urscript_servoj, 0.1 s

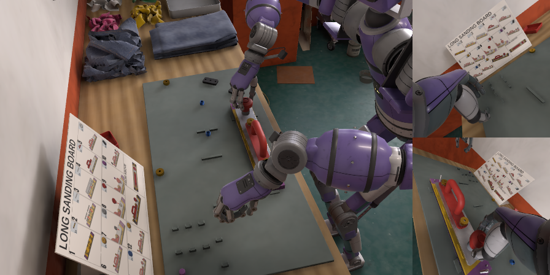R joints 129 61 -113 135 54 -51 54, 428 -121 91, -1 0 -100, 83 56 -1, 40, tips 15 19 124, 24 73 125, 6 73 125, -10 42 56. L joints 135 70 -107 100 75 -55 35, 573 350 160, 0 0 -100, -100 1 0, 38, tips 15 -20 124, 24 -73 125, 6 -73 125, -10 -40 66. Torso joints 396. Base. Camera 695 855 915, -9 -71 -70, -98 19 -7
servoj([2.2554, 1.0632, -1.9782, 2.3570, 0.9395, -0.8830, 0.9417]) # right
rq_move(149) # right
set_thumb([0.015, 0.019, 0.124]) # right
set_index([0.024, 0.073, 0.125]) # right
set_middle([0.006, 0.073, 0.125]) # right
set_ring([-0.010, 0.042, 0.056]) # right
servoj([2.3611, 1.2244, -1.8727, 1.7368, 1.3066, -0.9651, 0.6090]) # left
rq_move(154) # left
set_thumb([0.015, -0.020, 0.124]) # left
set_index([0.024, -0.073, 0.125]) # left
set_middle([0.006, -0.073, 0.125]) # left
set_ring([-0.010, -0.040, 0.066]) # left
set_torso([0.396])
set_base([0.000, 0.000, 0.0000])

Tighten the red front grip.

servoj([2.1669, 0.9484, -1.8934, 2.4281, 0.7563, -1.2704, 1.5019]) # right
rq_move(188) # right
set_thumb([0.016, 0.036, 0.121]) # right
set_index([0.023, 0.063, 0.123]) # right
set_middle([0.006, 0.066, 0.123]) # right
servoj([2.3599, 1.2225, -1.8730, 1.7334, 1.3078, -0.9636, 0.6075]) # left
